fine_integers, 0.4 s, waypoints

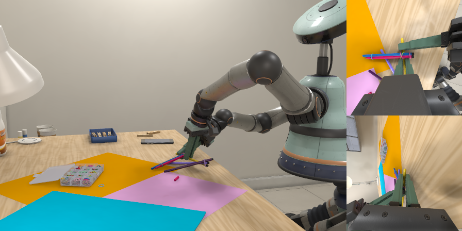R 447 302 29, 37 78 -50, -18 -47 -87, 7. L 408 323 34, 36 -15 -92, -38 -93 0, 6. Camera -229 1531 417, 49 -85 -17, -87 -50 0
44746,30212,2858,-20619,4269,-2892,678,40782,32315,3376,29493,-5791,5957,647

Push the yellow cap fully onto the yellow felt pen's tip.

44674,30206,2861,-20617,4269,-2891,0,40821,32283,3380,29492,-5795,5952,0
